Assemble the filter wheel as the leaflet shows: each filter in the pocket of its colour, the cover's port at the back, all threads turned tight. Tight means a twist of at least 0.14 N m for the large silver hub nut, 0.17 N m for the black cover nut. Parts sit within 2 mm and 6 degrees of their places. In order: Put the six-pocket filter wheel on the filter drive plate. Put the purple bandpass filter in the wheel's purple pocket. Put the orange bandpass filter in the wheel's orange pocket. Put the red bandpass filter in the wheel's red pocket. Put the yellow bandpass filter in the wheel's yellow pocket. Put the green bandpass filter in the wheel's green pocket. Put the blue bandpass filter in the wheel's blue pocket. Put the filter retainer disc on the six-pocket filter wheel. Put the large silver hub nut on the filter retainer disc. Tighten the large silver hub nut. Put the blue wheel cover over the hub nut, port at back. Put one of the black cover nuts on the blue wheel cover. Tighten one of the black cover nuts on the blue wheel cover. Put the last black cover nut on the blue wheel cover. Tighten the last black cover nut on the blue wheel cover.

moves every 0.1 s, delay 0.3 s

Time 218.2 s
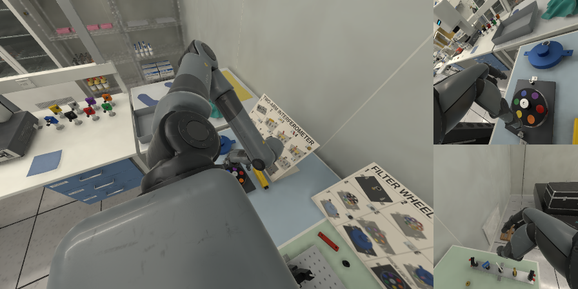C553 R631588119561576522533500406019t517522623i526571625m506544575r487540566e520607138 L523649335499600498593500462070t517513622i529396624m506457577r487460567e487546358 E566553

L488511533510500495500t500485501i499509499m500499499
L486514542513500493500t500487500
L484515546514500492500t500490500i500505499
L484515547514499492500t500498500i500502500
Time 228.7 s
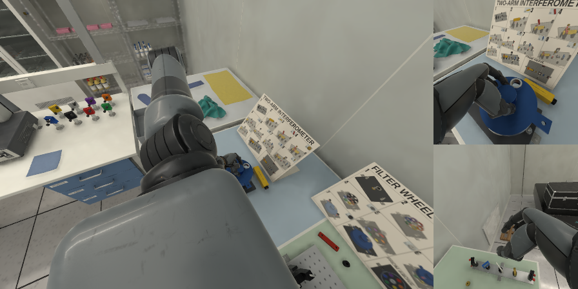C553 R631588119561576522533500406019t517522623i526571625m506544575r487540566e520607138 L527660335550585483483491402025t517483623i526427625m506455563r486457557e466547355 E566553

L491511500504501504500
L495517500503500502500
L497518500
L499516500
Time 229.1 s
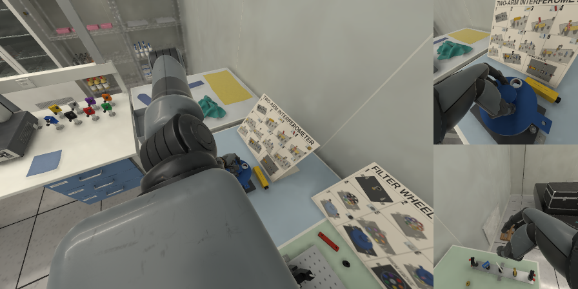C553 R631588119561576522533500406019t517522623i526571625m506544575r487540566e520607138 L524662335546588487482494402025t517483623i526427625m506455563r486457557e467549355 E566553

L500513500
L500511500
L499510500
L499508499
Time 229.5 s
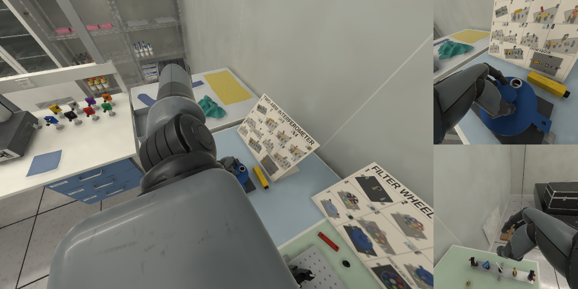C553 R631588119561576522533500406019t517522623i526571625m506544575r487540566e520607138 L523669335545589488482496402025t517483623i526427625m506455563r486457557e470556356 E566553

L500504499
hold
L500499500
hold
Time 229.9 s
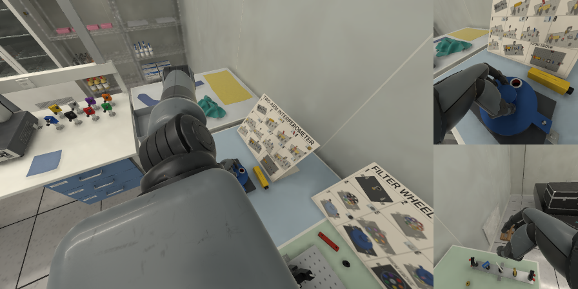C553 R631588119561576522533500406019t517522623i526571625m506544575r487540566e520607138 L523674335545589488482496402025t517483623i526427625m506455563r486457557e472559356 E566553

hold
Rt500496501i500505501m500500504
Rt500486502i501515502m500502521
Rt500474500i502526500m500523541
Rt500471498i503526498m500555544
Rt500478496m500554528
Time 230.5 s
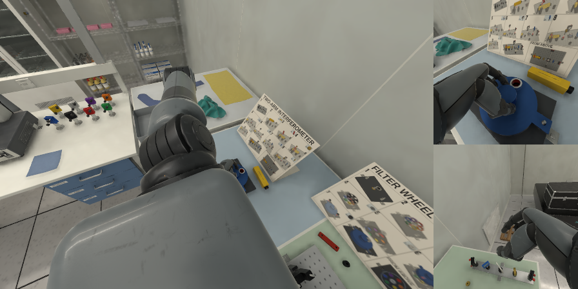C553 R631588119561576522533500406022t517520624i526574626m506543577r487540566e520607138 L523674335545589488482496402025t517483623i526427625m506455563r486457557e472559356 E566553

Ri501510498m500541509
Rt500496499i501505499m500519500
hold
hold
